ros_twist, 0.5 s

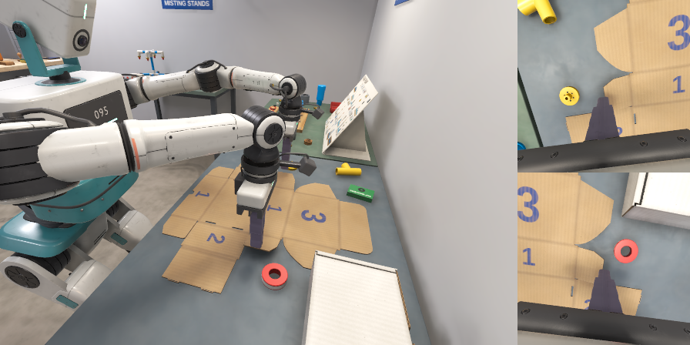R 573 -176 852, -1 -2 -100, -14 -99 2, 0. L 625 173 853, 0 3 -100, -14 -99 -3, 0. Base. Camera 612 -553 1255, -9 85 -52, 99 12 3

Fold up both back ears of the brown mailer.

right_twist: {linear: {x: -0.004, y: -0.033, z: -0.069}, angular: {x: 0.03, y: -0.02, z: 0.00}}
right_gripper: {position: 0.000}
left_twist: {linear: {x: 0.004, y: 0.031, z: -0.070}, angular: {x: -0.03, y: 0.00, z: 0.00}}
left_gripper: {position: 0.000}
cmd_vel: {linear: {x: 0.000, y: 0.000}, angular: {z: 0.000}}
